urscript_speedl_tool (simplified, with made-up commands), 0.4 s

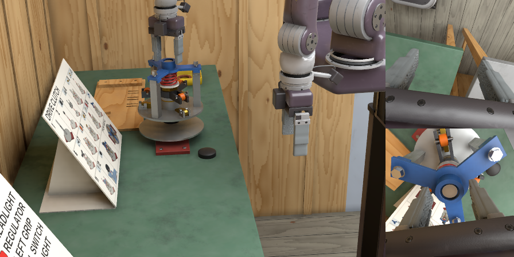R -92 601 1798, 0 100 -1, 89 0 -45, 60. L 198 606 1239, 0 100 0, 9 0 -100, 94. Base. Camera 856, -1 42 91, 100 3 0

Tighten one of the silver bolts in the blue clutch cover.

right: speedl(in_tool([0.044, -0.076, -0.050, 0.00, 0.01, -1.15]), a=5)
right: rq_move(177)
left: speedl(in_tool([0.000, 0.000, 0.000, 0.00, 0.00, 0.00]), a=5)
left: rq_move(0)
set_base([0.000, 0.000, 0.000])
